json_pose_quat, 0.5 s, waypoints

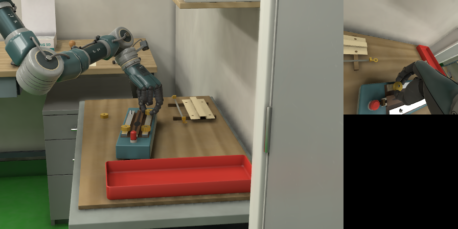R 528 -155 82, 0 1 -100, 74 -68 0, 18, tips 13 28 124, 24 62 125, 7 62 125, -10 40 64, -21 39 58. Base. Camera 415 -1785 623, 10 94 -32, 99 -11 0
{"arm": {"position": [0.528, -0.155, 0.082], "rotation": [0.002, -0.916, -0.402, -0.002], "gripper": 0.018, "thumb": [0.013, 0.028, 0.124], "index": [0.024, 0.062, 0.125], "middle": [0.007, 0.062, 0.125], "ring": [-0.010, 0.040, 0.064], "little": [-0.021, 0.039, 0.058]}, "base": [0.000, 0.000, 0.000]}

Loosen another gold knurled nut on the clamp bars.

{"arm": {"position": [0.527, -0.155, 0.082], "rotation": [-0.001, -0.934, -0.357, 0.002], "gripper": 0.002, "thumb": [0.018, 0.046, 0.119], "index": [0.023, 0.054, 0.123], "middle": [0.005, 0.054, 0.123], "ring": [-0.010, 0.040, 0.059], "little": [-0.021, 0.040, 0.054]}}
